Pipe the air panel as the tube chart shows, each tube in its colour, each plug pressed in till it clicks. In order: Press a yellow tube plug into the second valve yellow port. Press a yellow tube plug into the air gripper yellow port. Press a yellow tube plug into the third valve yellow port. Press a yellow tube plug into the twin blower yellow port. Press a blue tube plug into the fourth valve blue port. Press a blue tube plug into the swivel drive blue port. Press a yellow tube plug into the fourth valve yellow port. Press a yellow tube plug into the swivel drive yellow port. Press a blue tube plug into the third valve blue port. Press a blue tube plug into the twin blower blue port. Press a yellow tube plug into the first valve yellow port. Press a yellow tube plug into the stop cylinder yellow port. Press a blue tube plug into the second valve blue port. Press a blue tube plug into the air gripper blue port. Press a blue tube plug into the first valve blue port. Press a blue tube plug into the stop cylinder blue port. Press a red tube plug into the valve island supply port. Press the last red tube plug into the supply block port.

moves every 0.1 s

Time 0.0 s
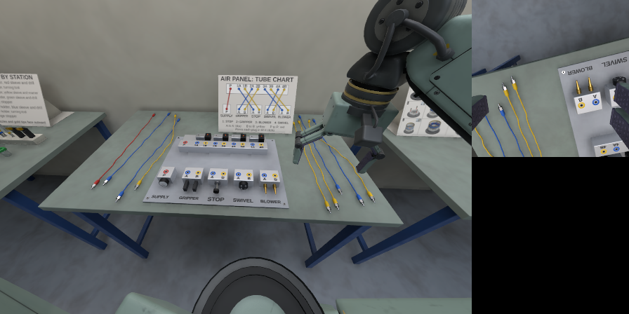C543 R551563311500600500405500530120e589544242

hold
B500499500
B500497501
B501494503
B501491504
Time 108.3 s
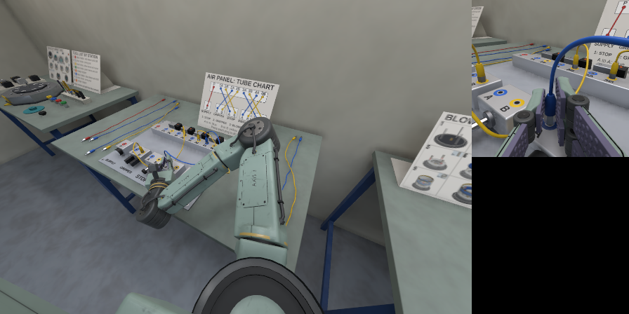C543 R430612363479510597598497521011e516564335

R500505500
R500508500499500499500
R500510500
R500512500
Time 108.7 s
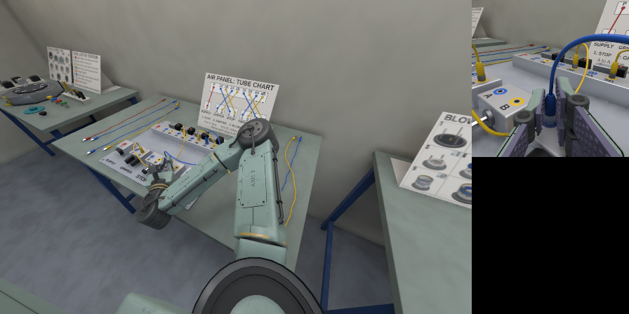C543 R429612363480509597598497521011e515565336

R500513500
R500515500
R500517501
R499502501499500500500
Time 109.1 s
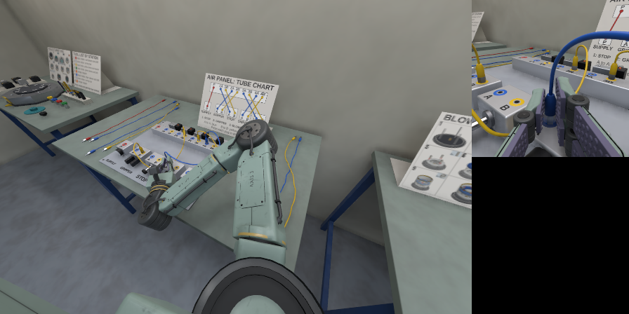C543 R429613363480506598598497521011e514567337

hold
hold
hold
hold
hold
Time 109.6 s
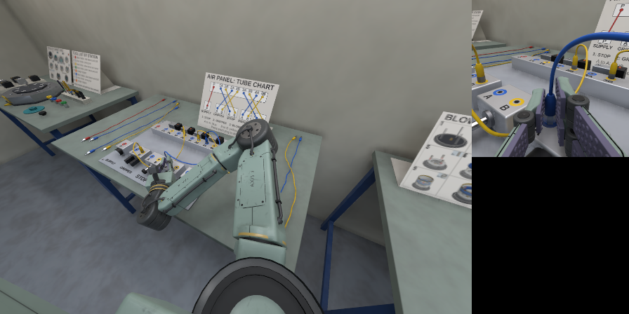C543 R430612363480507598598497520011e515566336

R500500500500500500500
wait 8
R500500500500500500514
R500500500500500500511
hold
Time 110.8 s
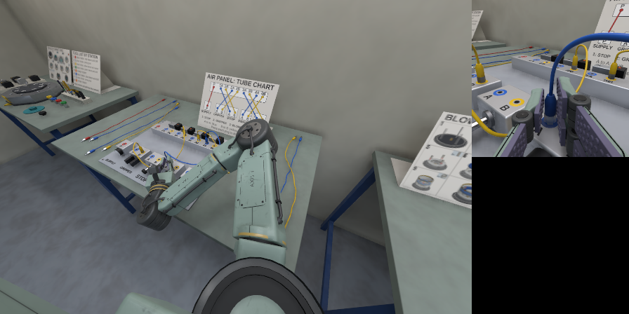C543 R430612362480507598598497520016e515566336

hold
hold
hold
R500499499
R501498497
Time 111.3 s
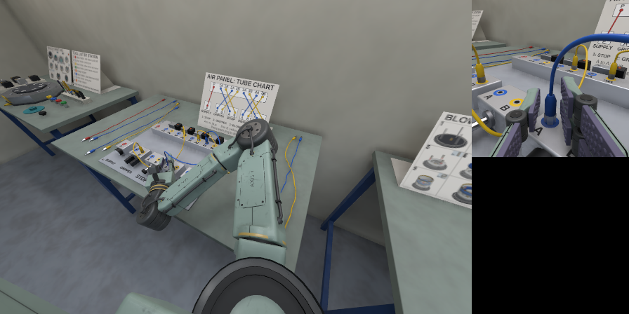C543 R430612362480507598598497520022e515566336

R502495493498500500500
R503491488495500499500
R503486483490500498500
R504481479483500497500
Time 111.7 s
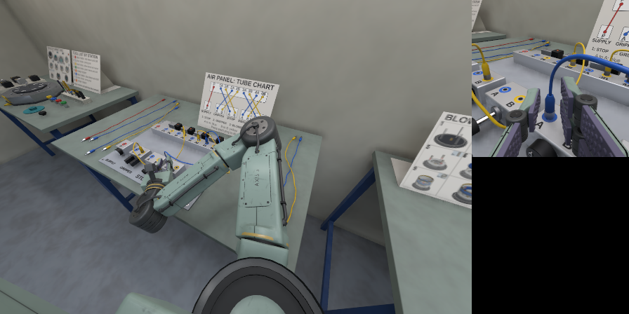C543 R431608356480519596598497521022e517563335

R504475478478500496504
R504470480476501497500
R507464482476502500500e520487493
R513461484478503502500e524475488
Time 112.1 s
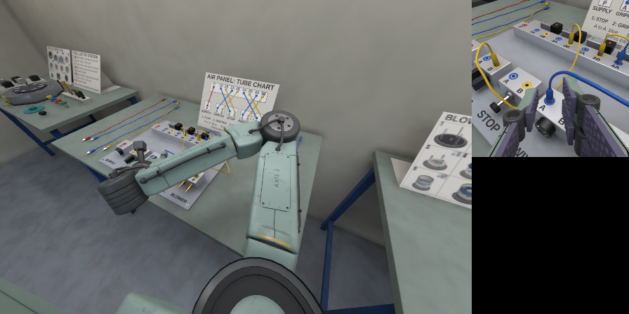C543 R434594348483551584598502519026e526558332

R524464486479505504500e531479486
R537472488481506505500e543487481
R549482490482507505500e555494475
R559490491482508505500e561505470
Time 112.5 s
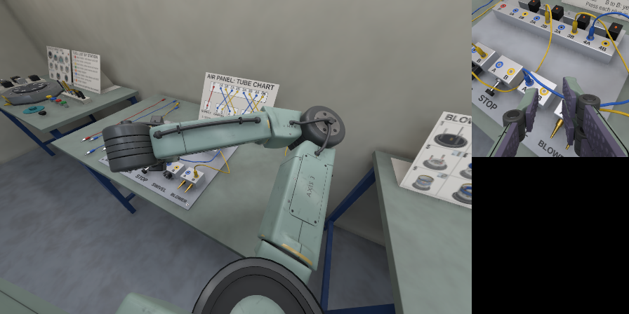C543 R451583342485571568599513509026e544551324

R563496492482508504500e564506461
R564498492483509504500e560510458
R565497491483510503500e553513456
R567497491482510502500e549509450
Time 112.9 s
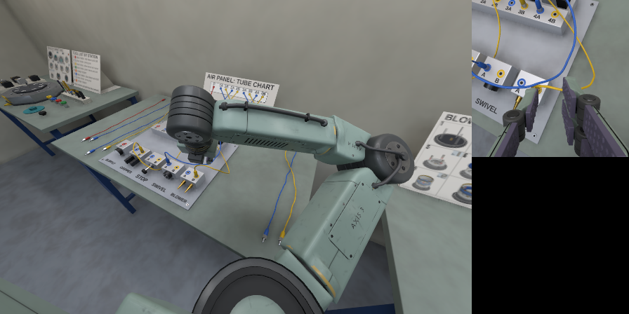C543 R478581338488586550598518492026e569556307

R566497492482510502500e542505447
R566496492482510501500e536498444
R566497491482510500500e529491442
R565497491483511500500e521483441
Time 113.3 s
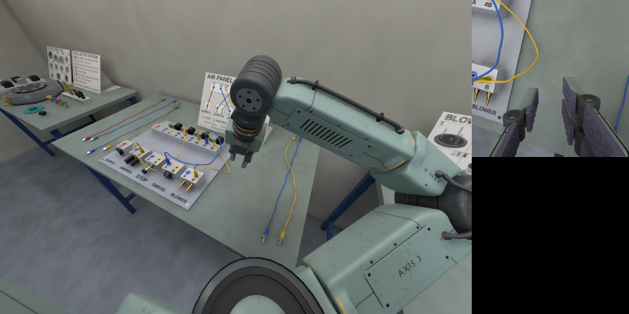C543 R506580334492596528595516474026e585556283

R564497491484511499500e514482447
R561496492484511499500e507481455
R562496492484511498500e502480462
R564496491484511497500e501486471
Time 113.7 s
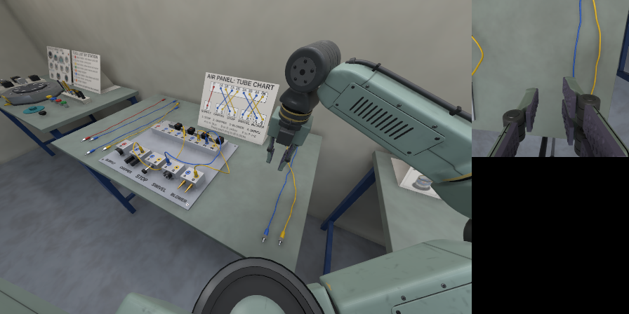C543 R533578330496600506590507457026e590549262

R561497491485510497500e498484477
R552498493487509497500e494479482
R541498494490507496500e495484490
R528498496493505497500e497492497
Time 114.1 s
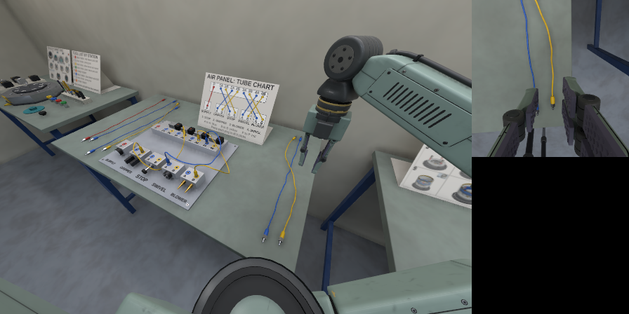C543 R553577327498599489584496447026e588543254

R516499498496503498500
hold
R501500500
hold
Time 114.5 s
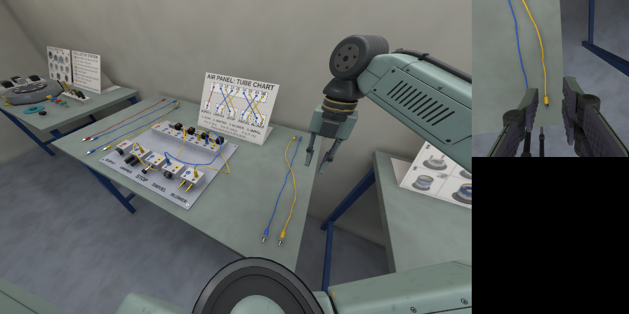C543 R556577327499599487583493445026e588542254

hold
B496501500
B484504500
B468507500
R499498498 B457509500
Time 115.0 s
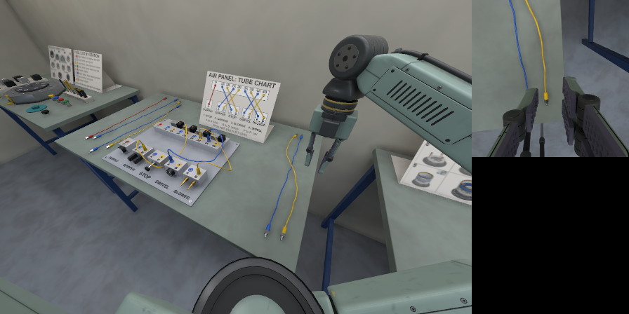C544 R556577327499599486583493445026e588542254

B454509500
B463508500
B477505500
hold
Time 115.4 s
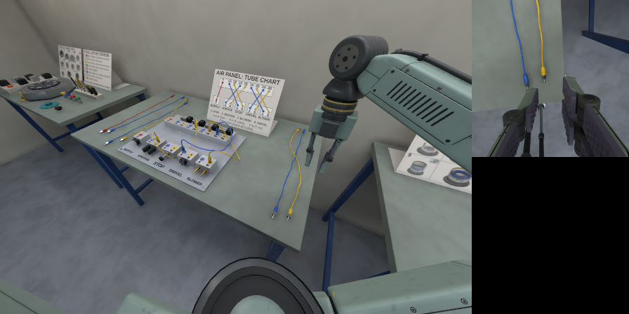C543 R556577327500599487583493445026e589542255

hold
hold
hold
hold
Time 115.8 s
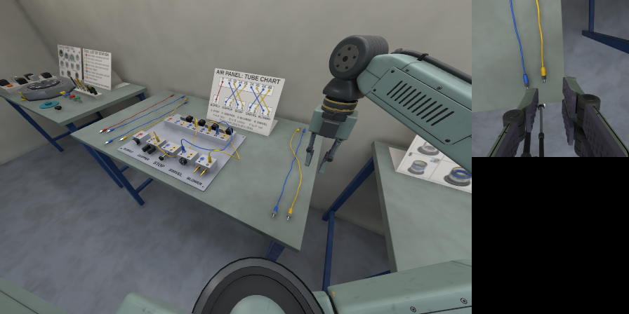C543 R556577327499599487583493445026e588542254

hold
hold
R499504499
R498510498500499500500
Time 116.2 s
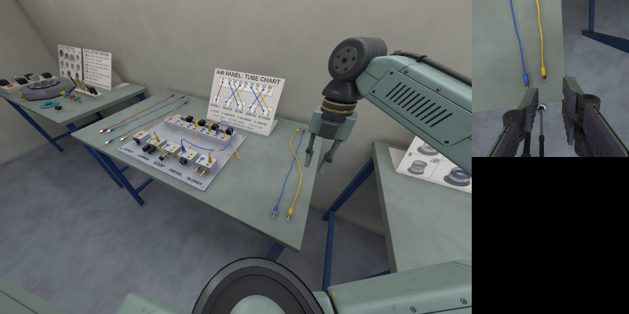C543 R556578327500599487583493445026e588542254

R496523496500498500500
R494537494500498500500e507516494
R493547492500497500500e508520493
R492551492500496500500e505514492
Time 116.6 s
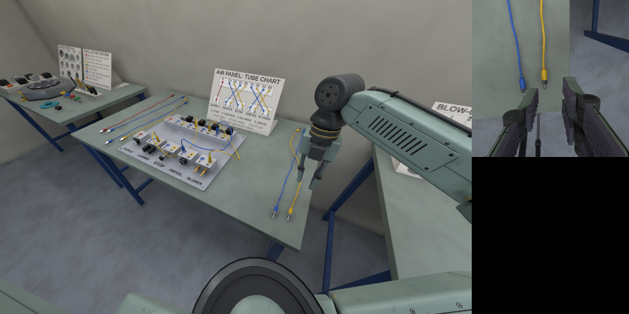C543 R553592324500599487585493448026e591549252

R492549493500497500500e502505491
R493541493500498500500e502505493
R495528495500498500500e503508497
R497517497e503508498
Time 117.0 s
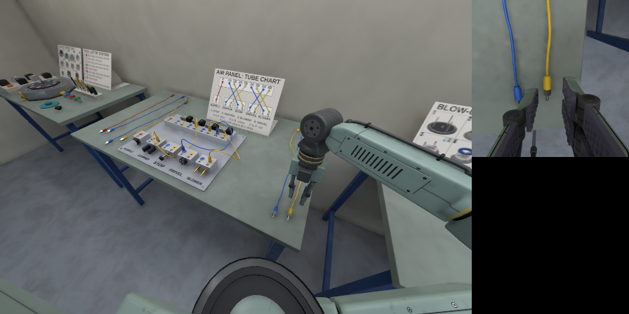C543 R550611321501599486587493452026e592552250

R499507499e502504499
R500502499e500501499
hold
R500500500
hold
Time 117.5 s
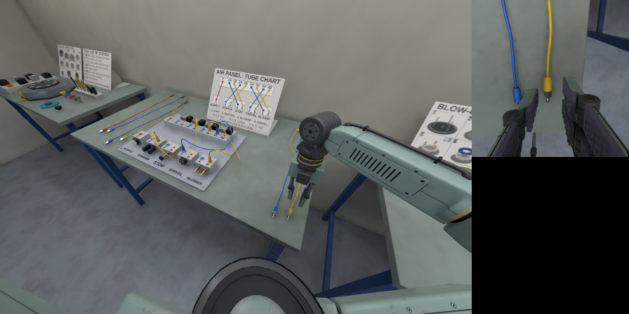C543 R550612321501599486587493452026e592553250

hold
R499513498
R498526497501500501500
R498533497e504516498
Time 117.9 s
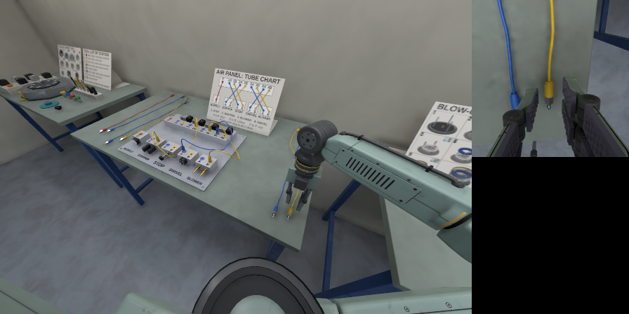C543 R550617320500599487587493452026e593556249

R499532498e503512500
R499523499
R499513500
R500505500
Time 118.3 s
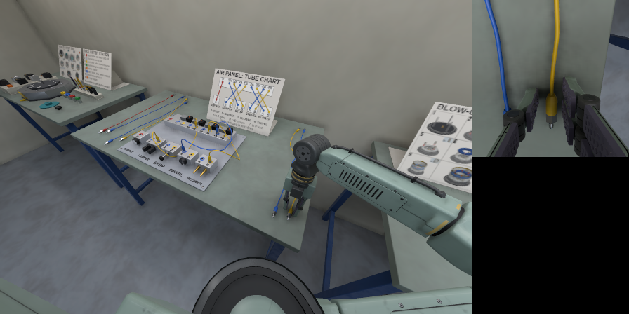C543 R549627320500599487587494452026e594561250

hold
hold
R500502499499500500474
hold
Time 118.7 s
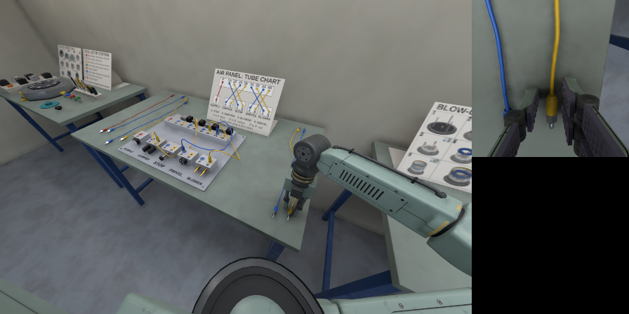C543 R549627320500599488587494452023e594561249

hold
R501502499
R501502500500500499500
hold
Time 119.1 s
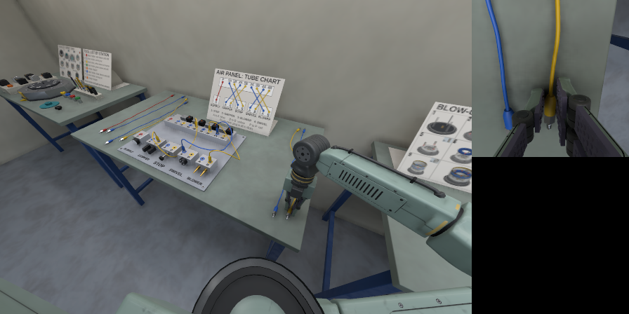C543 R549627320500599487587494452013e594561250

hold
hold
hold
hold
R500496500500500500500
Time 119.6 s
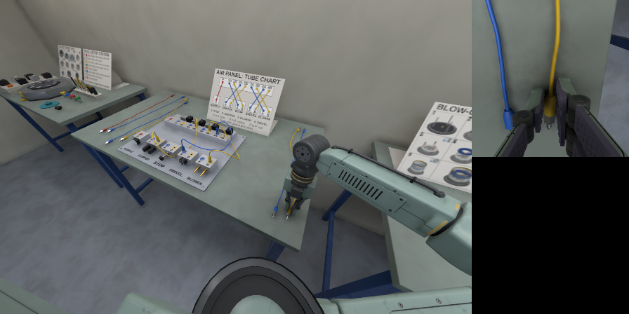C543 R549627320500599487587494452012e594561250

R499490501
R495480502501500501500
R490472503502501502500e497487501
R484464505503502502500e496483504
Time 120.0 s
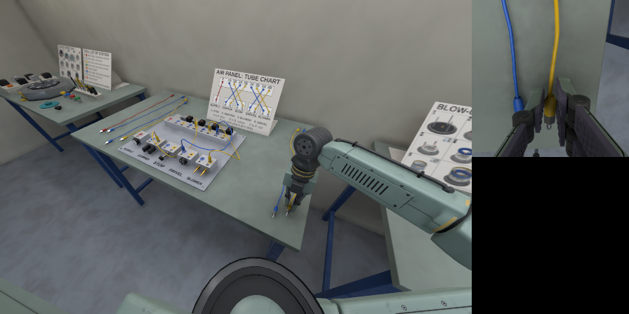C543 R547620321499599489587496451012e594558249

R477459508503503503500e495481508
R469456510504503505500e494482513
R463454512505504506500e493481516
R459451513505505506500e491478518
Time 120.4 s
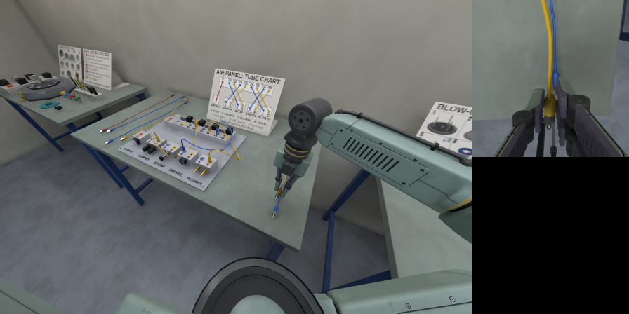C543 R534601325493600496585504447012e591549254

R459451513505505506500e490478519
R458450514506505507500e492490526
R459452514506505507500e492494528
R459452514505505507500e489491531
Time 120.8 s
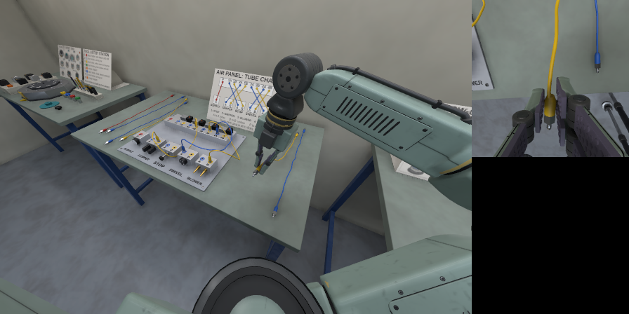C543 R517580331485599505580515442012e587542264

R459451513505505507500e487491533
R461453513505504507500e486493533
R462456514506504506500e484493534
R465463518508504504500e482490530
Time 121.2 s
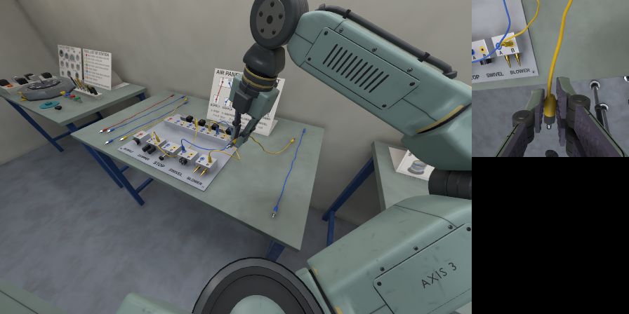C543 R500559336476596513574527438012e580538279

R468471524511503501500e480492531
R475486534516501496500e481500534
R482502544520500490500e482502531
R490516552523500485500e484507530
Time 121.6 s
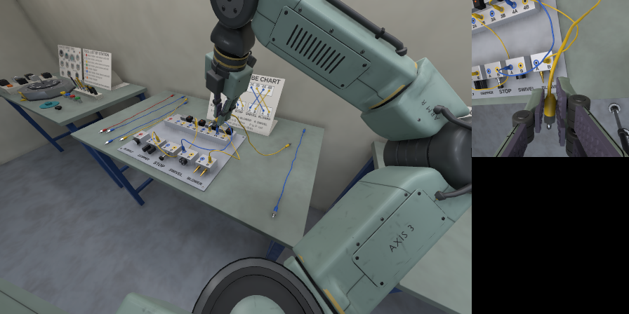C543 R489553350483592534575535443012e572536292

R494524556526499480500e484509528
R495528556526499478500e483510528
R496527554525500478500e481507526
R496527556524500476500e477510530
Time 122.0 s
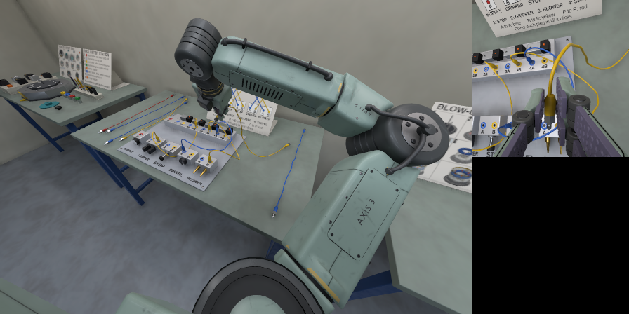C543 R487563374508576564585529455012e564540304

R496528558524501475500e472515533
R495528557523502474500e467515534
R495529555522503474500
R495530548519504476500
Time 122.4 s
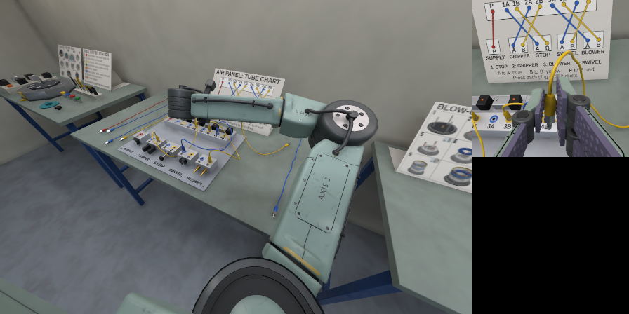C543 R485575398534544583591509459012e550545318

R496533541516503479500
R498537530511503484500
R499540519507502490500
R500539509
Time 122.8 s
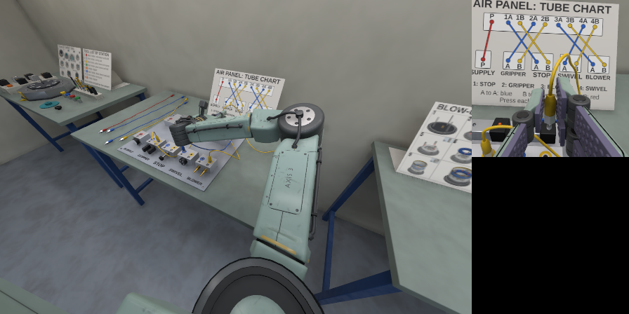C543 R483590412545520587589495455012e537552328

R501536504501500498500
R501530502e495513505
R501524501e494504503
R501516500e496501502
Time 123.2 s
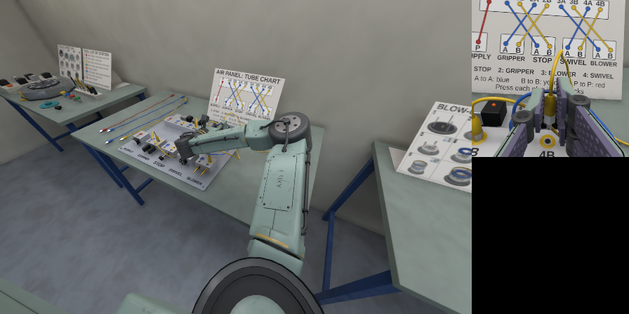C543 R483603413546518587589494455012e534558330

R501509500e498501501
hold
hold
R500500500
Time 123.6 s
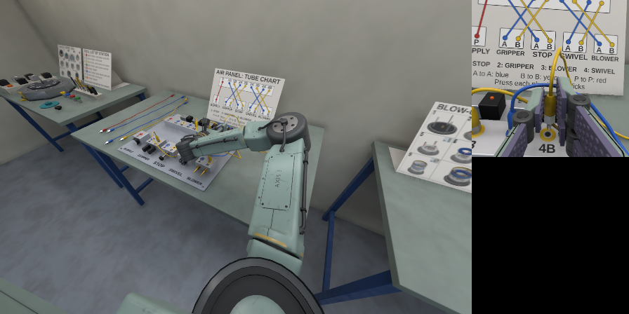C543 R484605413546518587589494455012e533558330

hold
hold
R500502501
R500504501
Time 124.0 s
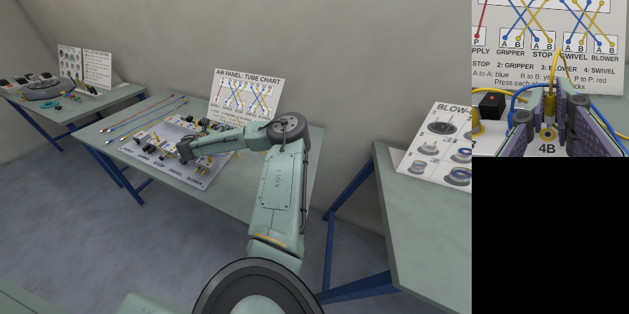C543 R484606413546518587589494455012e533558331

R500505501
R500505501
R500506501
R500506501
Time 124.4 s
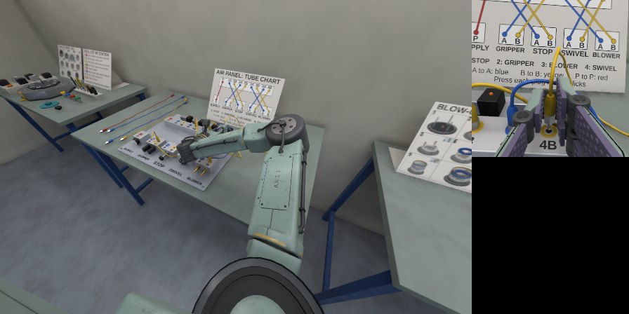C543 R484608414546518587589494455012e533560331

R500506500
R499506500
R499506500
R500508500
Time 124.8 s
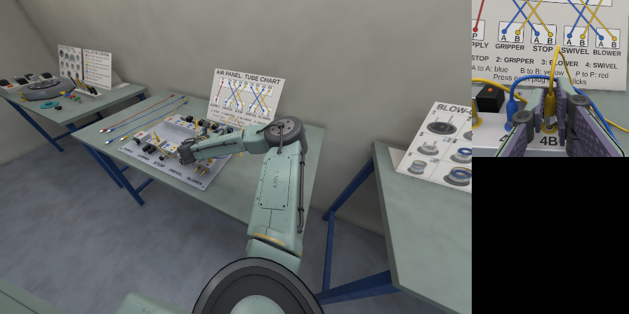C543 R484610414546517587589494454012e532561332

R500509500
R500510500
R499512500
R500513500
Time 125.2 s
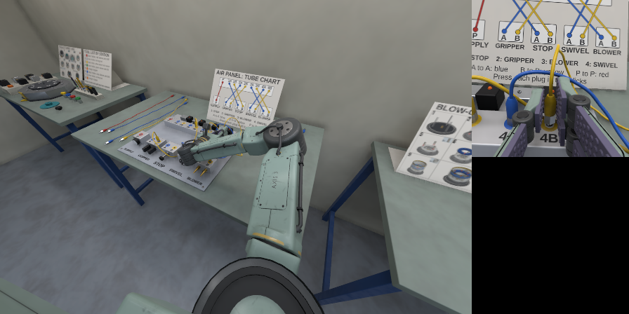C543 R484611414546516587589495454012e532563332

R500515500
R500502501499500500500
R500499501498500501500
hold
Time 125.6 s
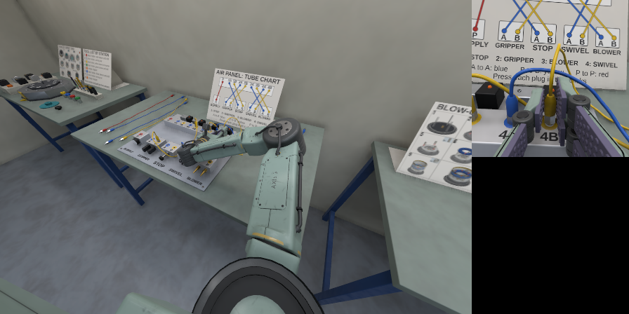C543 R484611413546516587589494454012e532562332

hold
hold
hold
R500494501499499500500
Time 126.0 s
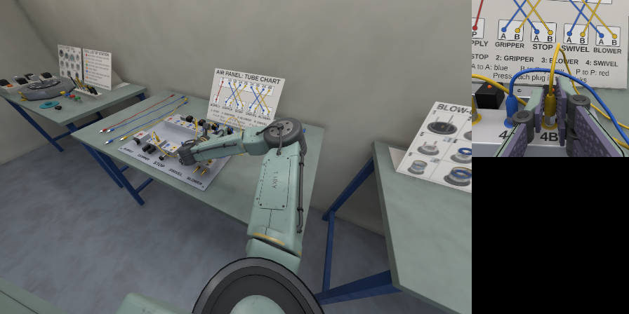C543 R484611413546517587589495454012e532563332

R500488501
R500482501500500501500
R500478500
R501479499502500501500
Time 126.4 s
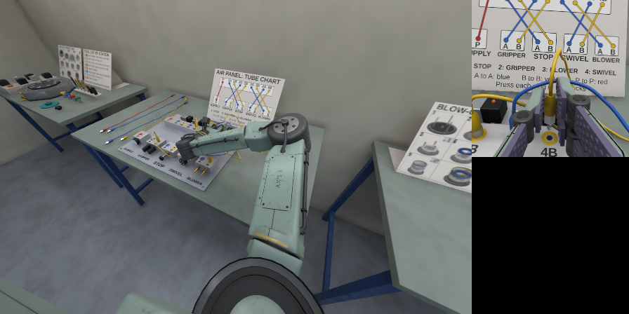C543 R484603414545518587589495455012e534559330

R501479500504500501500
R501487500
R500499499502500500500
R500510499
